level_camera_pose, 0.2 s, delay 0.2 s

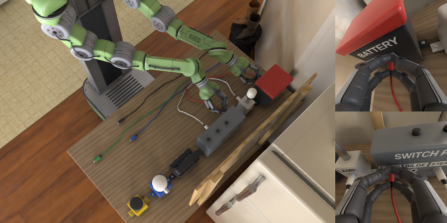R 233 1404 586, 59 57 -57, -74 9 -67, 0, tips 18 -4 145, 18 4 145, -18 9 146, -18 -9 146. L 408 1407 746, 79 52 -33, -61 57 -56, 0, tips 18 4 145, 18 -5 145, -18 -9 147, -18 9 147. Base. Camera 1469, -1 92 38, 100 2 0
R558851396559557443426509433000t500500500i500500500m500500500r500500500 L602852436579552467439557444000t500500500i500500500m500500500r500500500 B500500500

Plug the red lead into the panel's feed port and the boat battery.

R559851396560556443427509433000t500517488i500473480m500469478r500530479 L603852436579551466440557444000t500483487i500527480m500532477r500469477
